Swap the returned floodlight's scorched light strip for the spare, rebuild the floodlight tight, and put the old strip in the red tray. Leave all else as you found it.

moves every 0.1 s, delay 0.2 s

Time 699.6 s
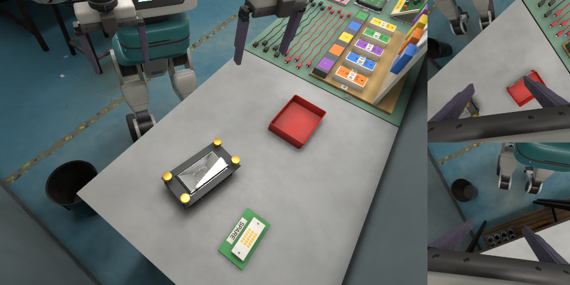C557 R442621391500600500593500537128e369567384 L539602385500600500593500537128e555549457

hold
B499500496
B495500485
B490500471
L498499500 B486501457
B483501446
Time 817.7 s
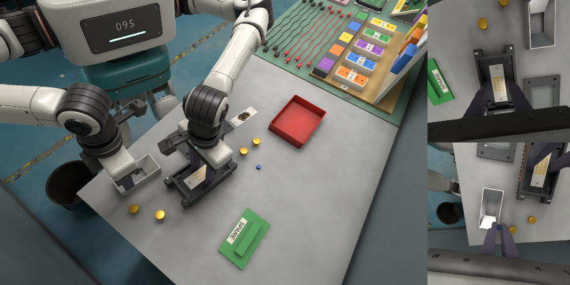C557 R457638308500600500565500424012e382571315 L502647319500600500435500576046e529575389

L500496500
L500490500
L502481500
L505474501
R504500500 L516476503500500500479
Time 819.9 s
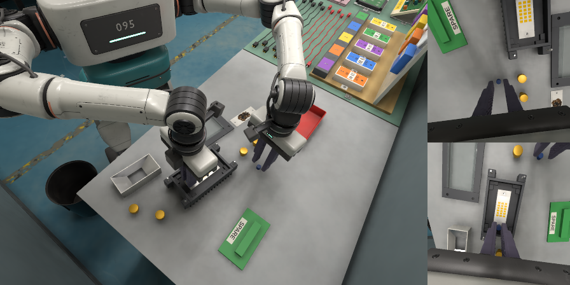C557 R494642312500600500565500424012e419575322 L543648328500600500435500576025e546578403

R501507500e500500500 L500508499500500500475
R500505500e500499500 L500504500
R500503500500500500510
R500502500500500500507
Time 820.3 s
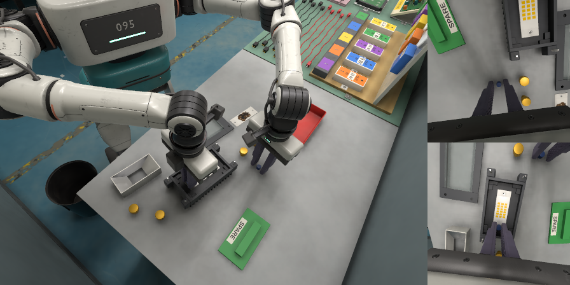C557 R494645312500600500565500424012e419576322 L543652328500600500435500576025e546579403

hold
hold
hold
hold
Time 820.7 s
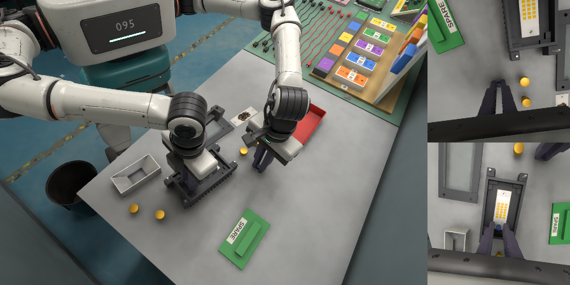C557 R494645312500600500565500424022e419576322 L543653328500600500435500576012e546580403

hold
hold
R500497500
R500494500
R500492500
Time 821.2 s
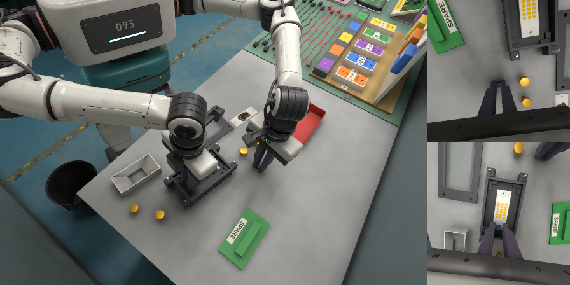C557 R494645312500600500565500424019e419576322 L543653328500600500435500576012e546580403

R499493500
hold
R500499499
R501500500500500500481
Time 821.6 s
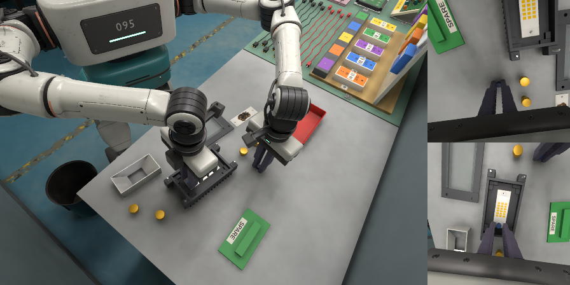C557 R494642312500600500565500424019e419575322 L543653328500600500435500576012e546580403

R500500500
R500500500
hold
hold
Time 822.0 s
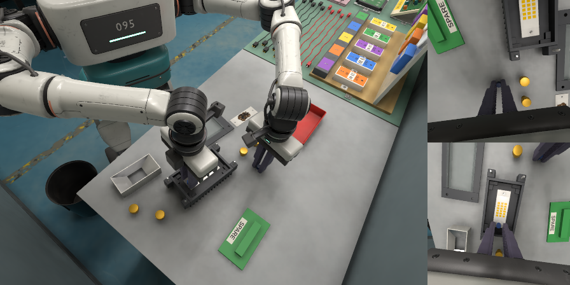C557 R494642312500600500565500424008e419575322 L543653328500600500435500576012e546580403

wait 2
R500504500
R500508500
R500510500
R500512500
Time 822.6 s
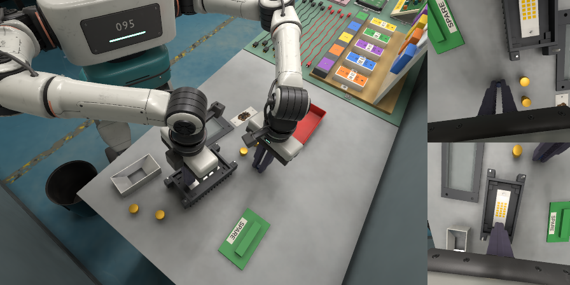C557 R494643312500600500565500424000e419575322 L543653328500600500435500576012e546580403

R499513500
hold
hold
R500512500
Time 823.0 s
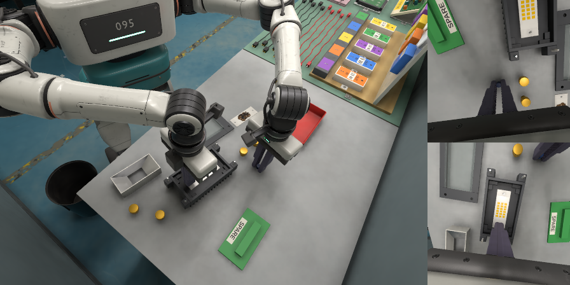C557 R494643312501600499565499424000e419575322 L543652328500600500435501576012e546580403

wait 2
R500506500 L500495499
R499499500 L500487499
R495488501 L498476499
R489477503500500500540 L493467500
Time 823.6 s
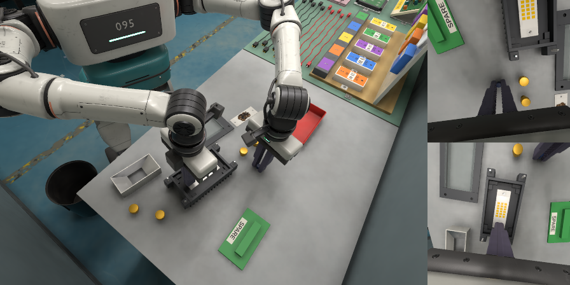C557 R494643312500600500565500424000e419575322 L543651328500600500435500576012e546578403

R476480506500500500540 L480471500
R463492509500501500540 L466481499
R453501511500501500540 L453490498
R448505513501500500540e447495492 L446497499e484490490
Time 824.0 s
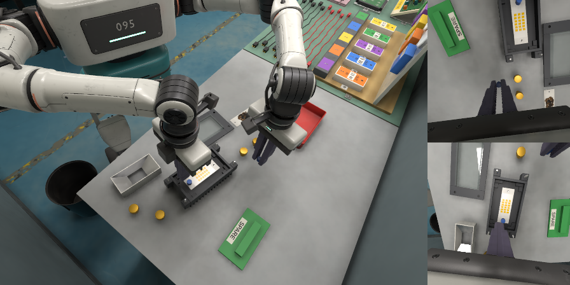C557 R486636313500600499565500424000e408571319 L537639327500600500435500576012e543573402

R451509512501500500540 L450504500
R458512511501500501530 L459508499
R472512508 L474510499
R485509504 L488510500
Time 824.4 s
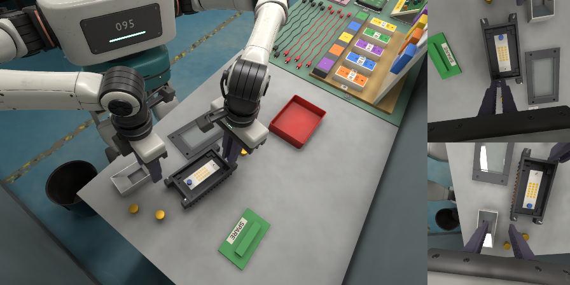C557 R465639317501600499565499424071e387570315 L515638326501600500435501576012e537570397

R494505501 L497506500
R499502500500501500500
R500501500
L500500500
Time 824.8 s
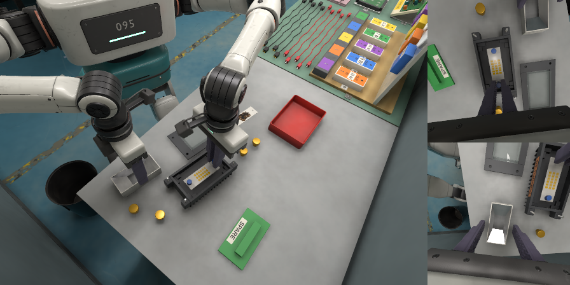C557 R459642318500600500565500424072e383571315 L510642325500600500435500576012e536571396

R500501500 L500501500
R500506500 L500503500
R500513500 L500505501
R500514500 L500506501
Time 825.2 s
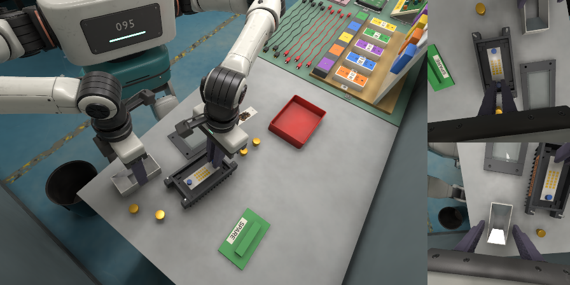C557 R458643319500600500564500423072e383572315 L510642325500600500435500576012e536571396

R501510500500500500480 L500507500
R500506500 L500506500
L500504500500499501510
R500500500 L500501500500499501507
